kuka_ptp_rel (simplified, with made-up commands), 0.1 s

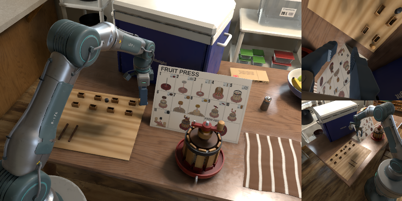R joints 27 39 85 0 56 53, 580 -284 933, -1 0 -100, 98 18 -1, 40. Torso joints 143. Base. Camera -298 -365 1706, 74 4 -67, 7 -100 2

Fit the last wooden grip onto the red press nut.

PTP_REL {A1 -1.27, A2 3.32, A3 -4.22, A4 -0.01, A5 0.91, A6 1.03}
